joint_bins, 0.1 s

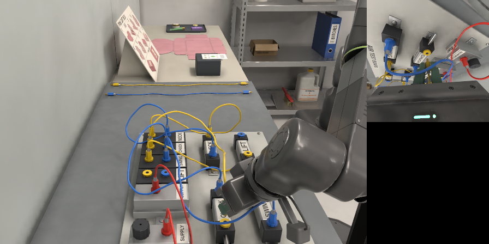R joints -62 57 64 -30 79 132, 475 423 100, 29 -49 -82, 86 52 0, 12. Torso joints 454. Base. Camera 571 898 524, -2 -88 -47, -100 2 0

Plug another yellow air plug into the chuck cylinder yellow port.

128 128 128 128 128 128 1 128 128 128 128
